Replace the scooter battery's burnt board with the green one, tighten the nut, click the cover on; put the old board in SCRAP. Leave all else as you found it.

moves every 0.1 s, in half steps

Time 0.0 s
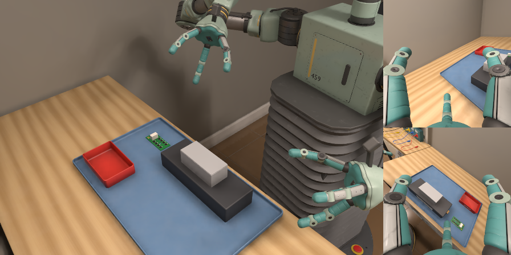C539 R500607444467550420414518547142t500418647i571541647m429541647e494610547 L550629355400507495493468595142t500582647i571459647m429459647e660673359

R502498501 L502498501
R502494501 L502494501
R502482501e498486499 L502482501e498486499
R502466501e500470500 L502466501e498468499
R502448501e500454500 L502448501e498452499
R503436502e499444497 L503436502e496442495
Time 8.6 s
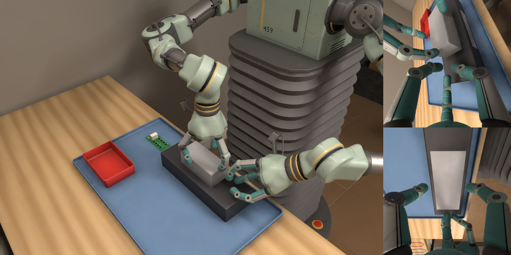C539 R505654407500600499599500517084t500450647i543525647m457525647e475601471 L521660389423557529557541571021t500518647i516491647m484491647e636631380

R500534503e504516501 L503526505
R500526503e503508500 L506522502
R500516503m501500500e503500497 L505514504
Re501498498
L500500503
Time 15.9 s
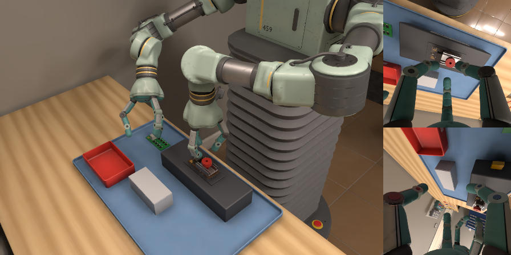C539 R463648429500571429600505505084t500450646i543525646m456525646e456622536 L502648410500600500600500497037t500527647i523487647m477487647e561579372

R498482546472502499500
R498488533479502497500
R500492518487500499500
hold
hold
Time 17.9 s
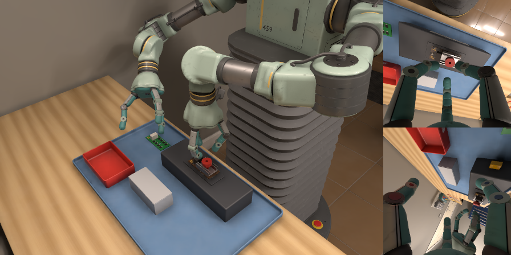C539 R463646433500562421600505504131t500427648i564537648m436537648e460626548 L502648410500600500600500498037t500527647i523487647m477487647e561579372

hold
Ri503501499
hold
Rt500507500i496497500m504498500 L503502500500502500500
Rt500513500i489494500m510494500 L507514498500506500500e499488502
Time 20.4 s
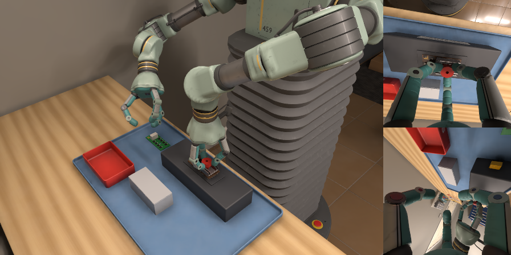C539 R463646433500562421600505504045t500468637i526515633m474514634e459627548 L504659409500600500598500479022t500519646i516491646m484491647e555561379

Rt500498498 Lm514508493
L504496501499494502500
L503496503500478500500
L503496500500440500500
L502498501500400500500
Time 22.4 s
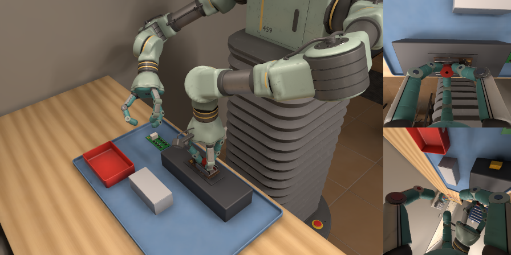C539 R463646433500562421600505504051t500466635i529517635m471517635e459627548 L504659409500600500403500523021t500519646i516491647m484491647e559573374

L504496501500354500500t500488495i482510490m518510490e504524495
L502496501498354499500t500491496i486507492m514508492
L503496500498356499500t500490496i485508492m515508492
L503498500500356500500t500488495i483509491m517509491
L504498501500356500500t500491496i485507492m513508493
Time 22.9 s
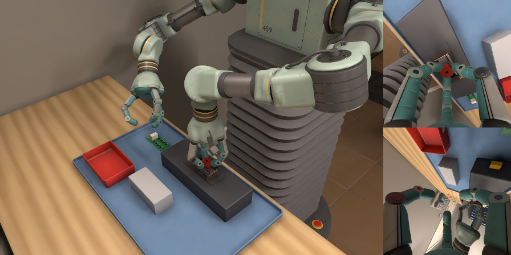C539 R463646433500562421600505504051t500466635i529517635m471517635e460627548 L504659409500600500430500428021t500519646i516491647m484491647e560578372

L504496501500354500500
L504496501500356500500t500490496i484508492m514509492
L503496500500356500500t500488495i483509491m517509491
L503496500500356500500t500491496i486507493m514507493
L503496500500354500500
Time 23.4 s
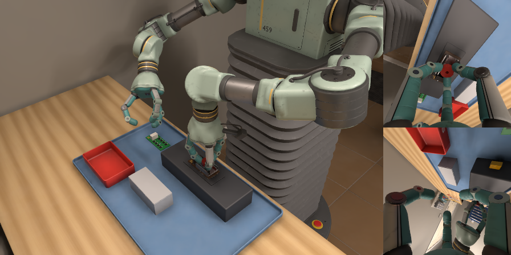C539 R463646433500562421600505504051t500466635i529517635m471517635e460627548 L504659409500600500526500403022t500519646i516491646m484491647e562586372

L503498503500354500500
L503498503500356500500
L504496501500360500500
L503496503500378500500e505570510
L503496503500398500500e504610522
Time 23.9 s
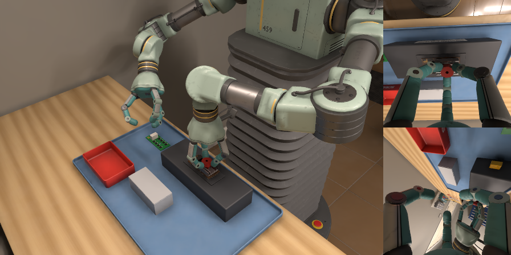C539 R463646433500562421600505504051t500466635i529517635m471517635e460627548 L504659409500600500595500469022t500519646i516491647m484491647e564595372

L502498501500412500500t500489495i484508491m516509491e507638535
L503498503500430500500t500487494i481510489m518510489
L503498503500456500500t500486494i480510489m519511489
hold
hold
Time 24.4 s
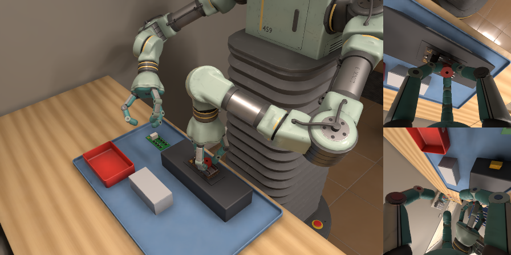C539 R463646433500562421600505504051t500466635i529517635m471517635e459627548 L504659409500600500599500514021t500519646i516491646m484491647e565614377

hold
hold
L502496501500504500500t500493497i490506495m510505495e499508504
L502496501500516500500t500501500i499500500m501500500e497502503
L502496501500554500500t500502500i501499500m499499500
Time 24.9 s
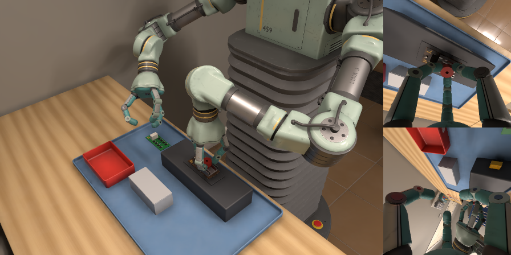C539 R463646433500562421600505504051t500466635i529517635m471517635e459627548 L504659409500600500600500509024t500520646i516490647m482491647e565615377

L502498501500594500500t500502500i502499500m498499500
L503498500500626500500t500503500i503499500m498498500
L503498500500638500500
L503496500500642500500t500501500
L503496500502644501500i502499500
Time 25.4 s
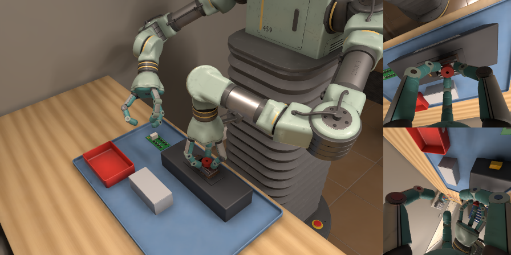C539 R463646434500562421600505504051t500466635i529517635m471517635e460627548 L504659409501600500570499428030t500523646i519489647m480489647e564607374

L503498500502644501500m499499499
L503498500502644501500t500501500
L503498500500644500500
L503496500500644500500
L504498501500644500500
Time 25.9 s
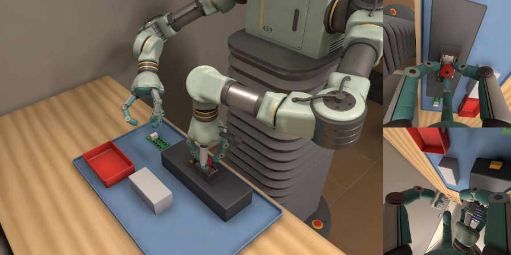C539 R463646433500562421600505504051t500466635i529517635m471517635e460627548 L504659409500600500474500403032t500524646i520488647m479488646e564598372

L504498501500644500500
L502498501500646500500
L502496501500646500500
L502496501500644500500
L503496500500644500500
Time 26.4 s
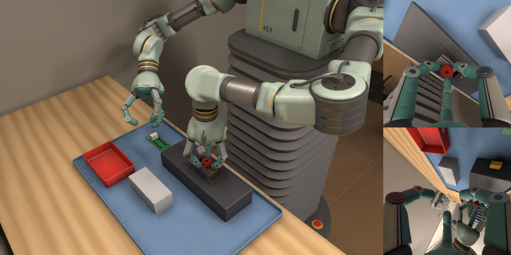C539 R463646433500562421600505504051t500466635i529517635m471517635e460627548 L504659409500600500404500472032t500524646i520488647m479488646e563589372

L503498500500644500500
L503498500502644501500
L503498500502644501500
L503498500500644500500e492478503
L502496501500646500500
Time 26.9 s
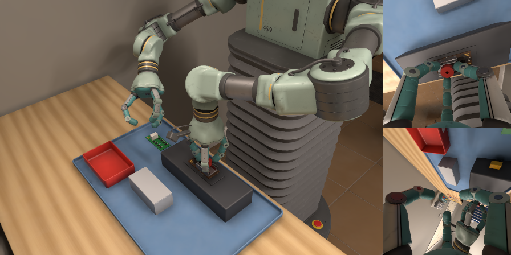C539 R463646433500562421600505504051t500466635i529517635m471517635e460627548 L504659409500600500427500568032t500524646i520488647m479488646e561581372

L502496501500646500500
L502496501500646500500
L503498500500644500500
L503498500500644500500
L503498500500644500500
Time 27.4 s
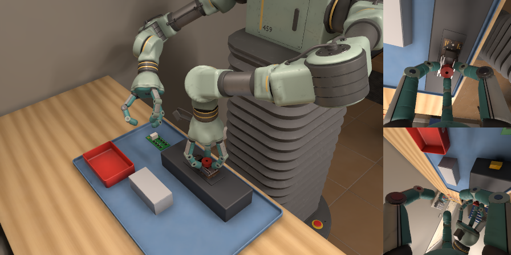C539 R463646434500562421600505504051t500466635i529517635m471517635e460626548 L504659409500600500521500598032t500524646i520488647m479488646e560575373

L503498500500644500500
L503498500500644500500
L503498500500644500500
L503498500500640500500
L502496501500620500500
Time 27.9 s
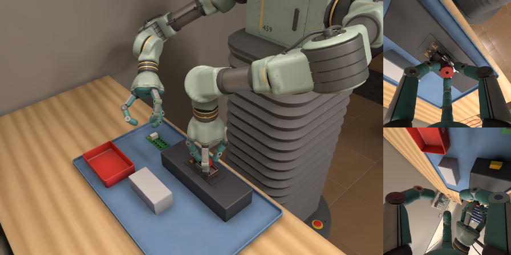C539 R463646433500562421600505504051t500466635i529517635m471517635e460626548 L504659409500600500594500534032t500524646i520488647m479488646e558570375

L503498503500596500500
L503496503500576500500
L503498503500568500500e488474514
L503498500500554500500e478456526
hold
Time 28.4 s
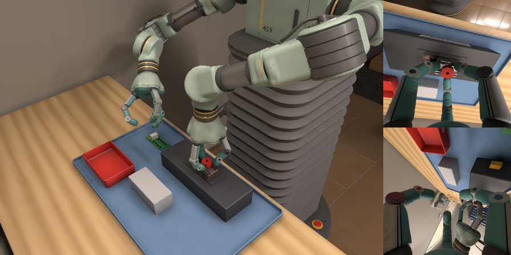C539 R463646433500562421600505504051t500466635i529517635m471517635e460627548 L504659409500600500598500482032t500524646i520488647m479488646e556565377

L501496498500514500500
L503496500
hold
hold
L503498500500496500500t500496500i495503499m504502500
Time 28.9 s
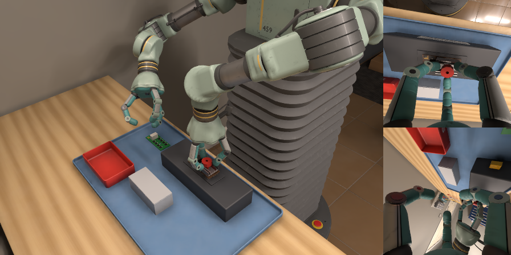C539 R463646433500562421600505504051t500466635i529517635m471517635e459627548 L504659409500600500598500479032t500524646i520488647m479488646e555562378

L503498500500486500500i495503499
L503498500500448500500t500496500i496503500
L503498500500406500500t500496500i501500500m504502500
L503498500500374500500t500499499i498501499m502502499e500510497
L504498501500360500500t500493497i490505495m509506495
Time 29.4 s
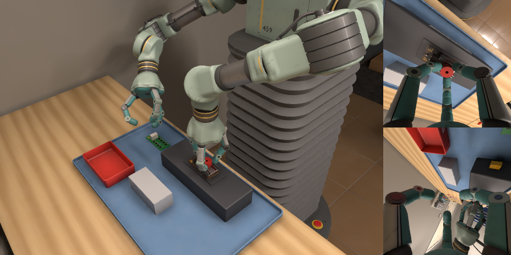C539 R463646433500562421600505504051t500466635i529517635m471517635e459627548 L504659408500600500595500530024t500520646i518490646m483490647e556563378

L503498503500356500500t500491495i486507493m512508493
L503496503500354500500t500490496i486507493
L502496501500354500500t500490495i485508492m513508493
L502496501499356502500t500489496i484509492m514508493
L502496501499356502500t500488495i483509491m516509492
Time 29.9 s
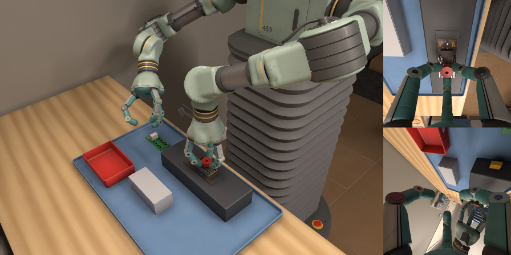C539 R463646433500562421600505504051t500466635i529517635m471517635e460627548 L504659409500600500523500597021t500519646i516491646m484491646e557566376

L502496501499356502500
L502496501500354500500
L503496500500354500500
L503496500500354500500
L503496500500356500500
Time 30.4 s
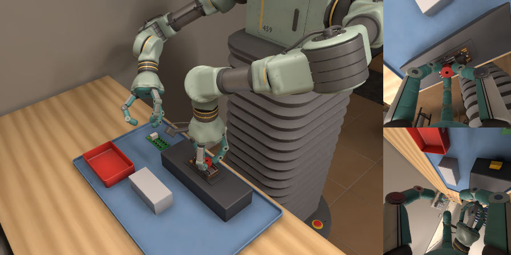C539 R463646434500562421600505504051t500466635i529517635m471517635e460627548 L504659409500600500428500570021t500518646i516491646m484491646e558570375

L503496500500356500500
L503496500500354500500
L503496500499354502500
L503496500499354502500
L503496500500356500500
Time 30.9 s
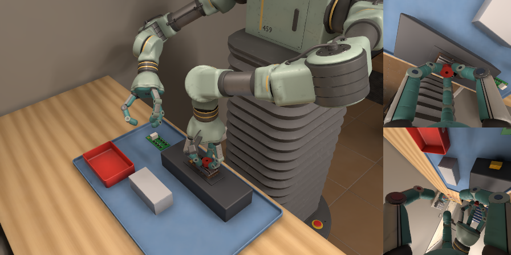C539 R463646434500562421600505504051t500466635i529517635m471517635e460627548 L504659409500600500403500474021t500518646i516491646m484491646e560575373

L503496500500356500500e503524497
L503496500500356500500
L504496501500354500500t500488494m516507491
L504496501500354500500
L504496501500354500500
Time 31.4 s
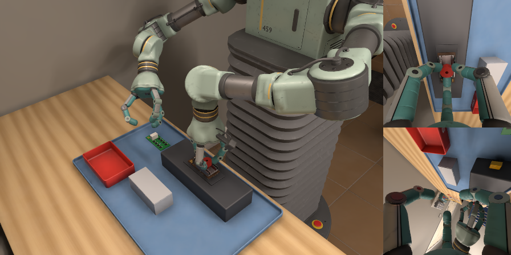C539 R463646433500562421600505504051t500466635i529517635m471517635e460627548 L504659409500600500473500404021t500518646i516491646m484491646e561581372

L504496501500356500500
L504496501500356500500
L504496501500356500500
L503496503500354500500
L503496503500354500500
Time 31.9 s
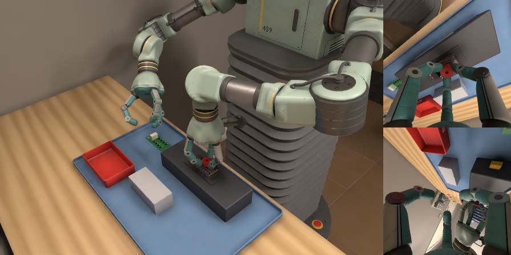C539 R463646433500562421600505504051t500466635i529517635m471517635e459627548 L504659408500600500568500427021t500518646i516491646m484491646e563589371

L503496503500358500500
L503496503500378500500e508566507
L503496503500398500500e508604518
L503496503500412500500e508632531
L503496503500428500500
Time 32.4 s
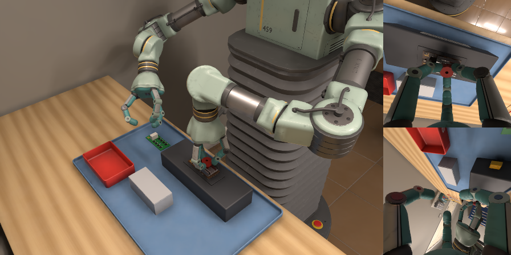C539 R463646433500562421600505504051t500466635i529517635m471517635e459627548 L504659408500600500600500498021t500518646i516491646m484491646e564605374

L503496503500452500500
hold
hold
hold
hold
L502496501500504500500t500490496i485508492m513507493e498508506
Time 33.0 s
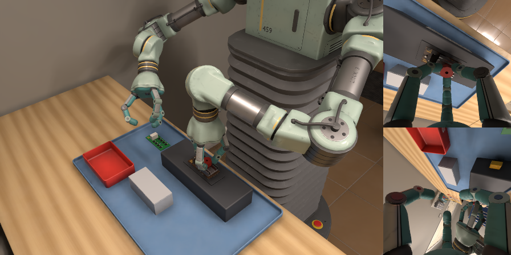C539 R463646433500562421600505504051t500466635i529517635m471517635e459627548 L504659408501600500599499514021t500518646i516490646m484490646e565614377

L502496501500514500500t500496498i493504497m506503497e497502503
L502496501502552501500t500501500i501500500m499500500
L502496501502594501500t500502500i502499500m499499500
L502498501500626500500t500502500i503499500m499498500
L502498501500640500500
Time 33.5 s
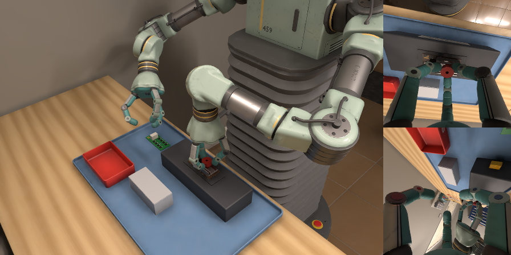C539 R463646433500562421600505504051t500466635i529517635m471517635e459627548 L504658409500600500596500471026t500521646i518489646m481490646e565611375

L503498500500644500500
L503498500502644501500
L503498500502644501500
L503498500500644500500
L503496500500644500500t500501500i501500500m499499500
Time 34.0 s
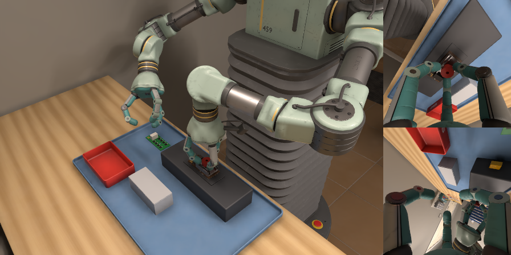C539 R463646433500562421600505504051t500466635i529517635m471517635e459627548 L504659409500600500525500403028t500521646i519489646m481489646e564601373

L502496501500644500500
L502496501500644500500t500501500
L503498500500644500500t500501500m499500500
L503498500500644500500i501499500
L504498501502644501500t500501500
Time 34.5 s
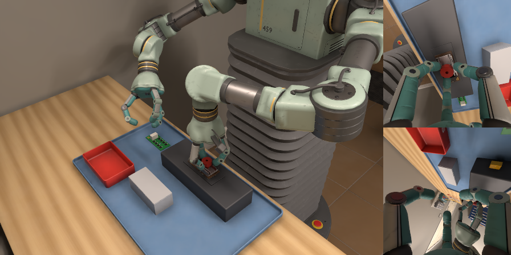C539 R463646433500562421600505504051t500466635i529517635m471517635e459627548 L504659409500600500430500429030t500523646i520489646m480488646e563592372

L503496500502644501500
L503496500500644500500m499500500
L503496500500644500500e493470502
L502498501500646500500
L502498501500646500500
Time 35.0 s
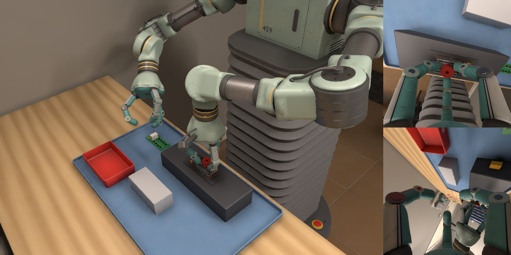C539 R463646433500562421600505504051t500466635i529517635m471517635e459627548 L504658409500600500403500523032t500523646i521488646m479488646e562584372

L502498501500646500500
L503496500500644500500
L503498500500644500500
L503498500500644500500
L503498500502644501500
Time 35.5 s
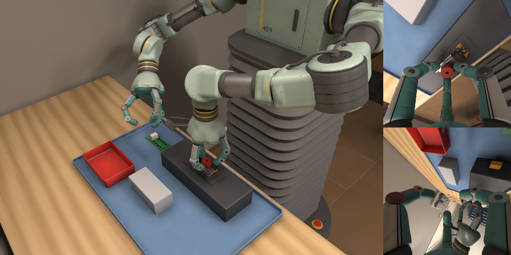C539 R463646433500562421600505504051t500466635i529517635m471517635e459627548 L504659409500600500470500595032t500523646i521488646m479488646e560577373

L503498500500644500500
L504496501500644500500
L503496503500646500500
L502496501500646500500
L502498501501644498500
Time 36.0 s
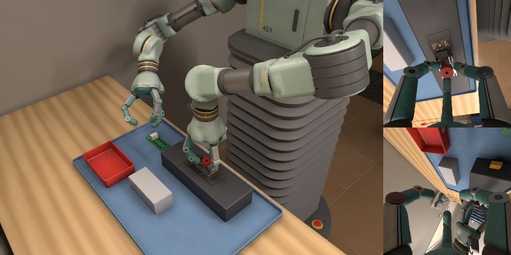C539 R463646433500562421600505504051t500466635i529517635m471517635e459627548 L504659409500600500567500574032t500523646i521488646m479488646e559572374

L503498500500640500500
L503498500500618500500
L503498500500594500500
L503498500500574500500
L503498503500566500500e488486511
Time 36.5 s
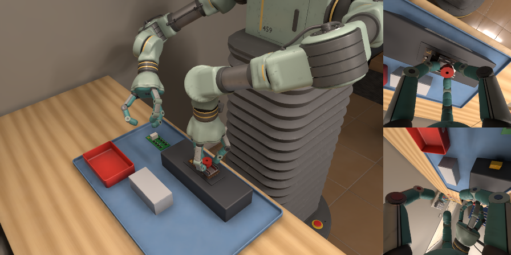C539 R463646433500562421600505504051t500466635i529517635m471517635e459627548 L504659409500600500600500503032t500523646i521488646m479488646e558568375

L502498501500554500500e479456524
L503496500500536500500
Le484470518
hold
hold
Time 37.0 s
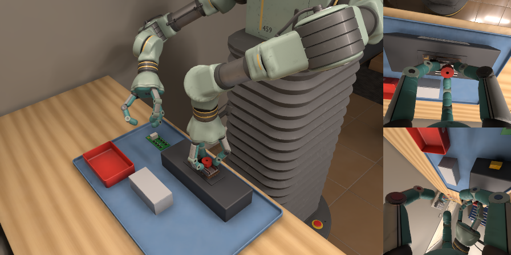C539 R463646434500562421600505504051t500466635i529517635m471517635e459627548 L504659409500600500598500478032t500523646i521488646m479488646e555561379

hold
L503498500500496500500t500499500i499501500m502501500
L502498501500484500500t500496500i496502500m504502500
L502498501500446500500
L502498501500406500500t500496500i496502500m504502500
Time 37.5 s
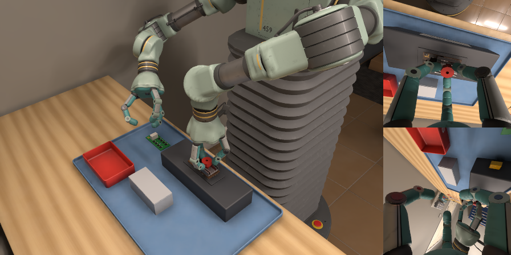C539 R463646434500562421600505504051t500466635i529517635m471517635e460627548 L504659409501600500600500494026t500521646i518489646m482489647e555561379

L503498500500374500500t500501500i496502500m499500500
L504498501499362502500t500501500i496502500m499500500
L504498501499356502500t500498499i498502499m503503499
L503498500500356500500t500491497i491505495m511506495
L504498498500354500500t500487495i484507491m517510491
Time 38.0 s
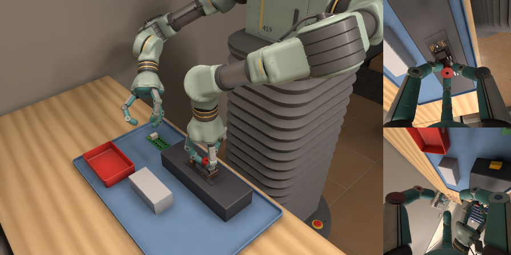C539 R463646434500562421600505504051t500466635i529517635m471517635e460627548 L504659409500600500560500580022t500519646i517493646m483490646e556564377

L503496500500354500500
L503496500500354500500t500492496i487505493m513509493
L504496501499356502500t500491496i485505493m514510493
L504496501499356502500t500489495i483506491m516511491e505516494
L504496501499356502500t500493497i487504494m512508494
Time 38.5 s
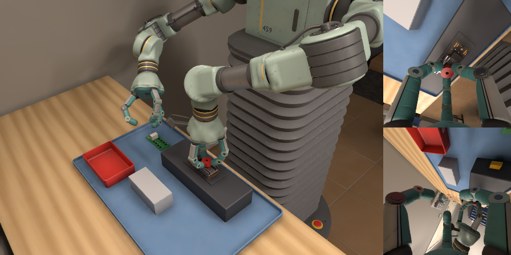C539 R463646433500562421600505504051t500466635i529517635m471517635e459627548 L504659409500600500463500593021t500518645i517493646m484490646e557568375

L504496501500354500500t500492497i486504494
L504496501500354500500t500491496i485505493m514510493
L504496501500354500500t500489495i483506491m516511491
L504496501500356500500t500488494i482506490
L503496503500356500500
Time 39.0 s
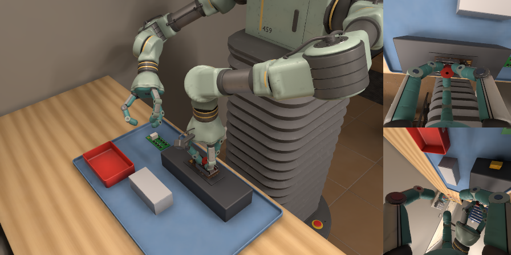C539 R463646433500562421600505504051t500466635i529517635m471517635e459627548 L504659408500600500401500515021t500518645i517493646m484490646e559572374

L503496503500354500500i482506491
L503496503500354500500
L503496503499354502500
L503496503499356502500
L503496503500356500500e503528497
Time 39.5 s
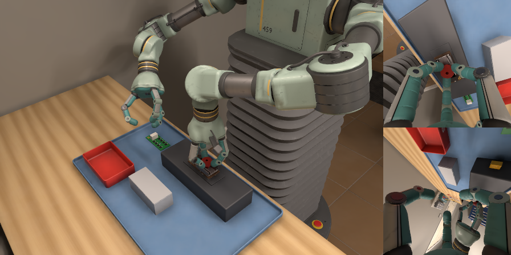C539 R463646433500562421600505504051t500466635i529517635m471517635e459627548 L504659408500600500436500423021t500518645i517493646m484490646e561578372

L503496503500356500500
L502496501500354500500
L502496501500354500500i482505491m517511490
L502496501500354500500t500490495i483504492m515510491
L502496501500356500500t500493497i487501495m511509494
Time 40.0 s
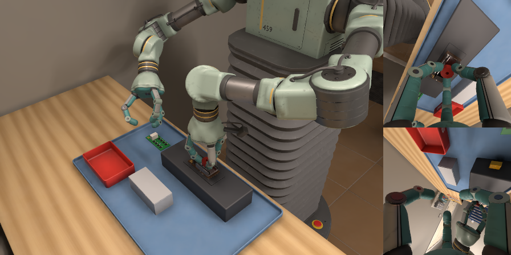C539 R463646433500562421600505504051t500466635i529517635m471517635e460626548 L504658409500600500534500406021t500518645i516493646m484490646e562585372

L502496501500356500500
L502496501500356500500
L502496501500358500500m512508494
L500498500500376500500e508572507
L500496500499396502500e507612519
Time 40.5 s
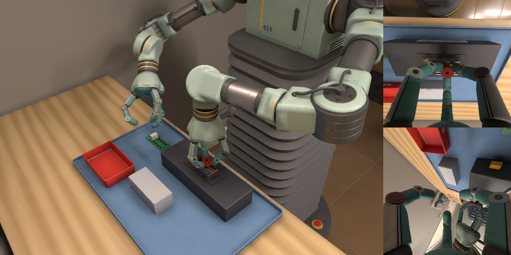C539 R463646433500562421600505504051t500466635i529517635m471517635e460626548 L504658409500600500597500474021t500518646i516492646m483490646e564594372

L500496500500410500500e509640532
L503496500500428500500t500490496i485505493m515509492
L503498500500452500500t500488495i483506492m517510491
Lt500488494i483506491m518510490
Lt500490495i484505492m516510491
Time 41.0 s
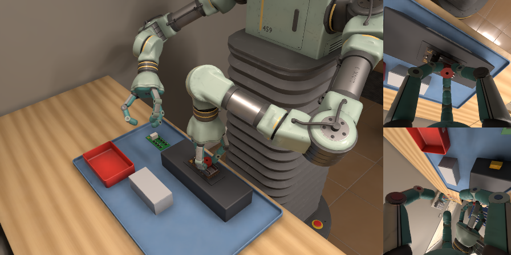C539 R463646434500562421600505504051t500466635i529517635m471517635e459627548 L504658409500600500599500514021t500518645i516493646m484490646e565614377

R504498501 Lt500489495i482506491m518511490
Lt500493497i487503494m513508493
Lt500494498i490502496m510507495
L501496498500504500500t500498499i496501498m504503498
L503498500500512500500t500501500i501500500m499500500
L503498500500548500500t500502500i501499500m498499500
L503498500500590500500t500503500i502498500m498498500
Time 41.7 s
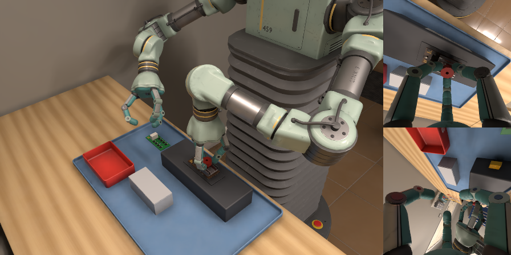C539 R463646434500562421600505504051t500466635i529517635m471517635e459627548 L504658409500600500600500506025t500520646i518492646m482489647e565613376

L503498500500624500500e496466489
L503498500500638500500t500501499m499499500
L503498500500644500500i502499500
L502496501500644500500t500501500i501499500m499500500
L502496501501644498500i501499500
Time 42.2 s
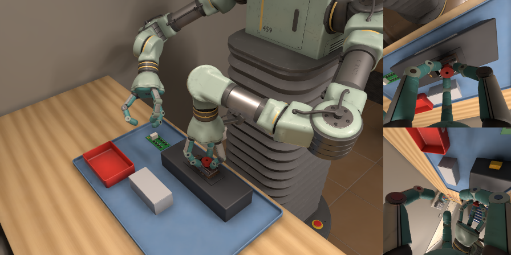C539 R463646434500562421600505504051t500466635i529517635m471517635e460627548 L504658409500600499563500423029t500522645i520490646m480488647e565605374

L503496503501644498500t500501501i501499500m499500500
L503498500500644500500t500501501i500499500
L503498500500644500500i500499500
L503498500500644500500
L503496500500644500500i500499500
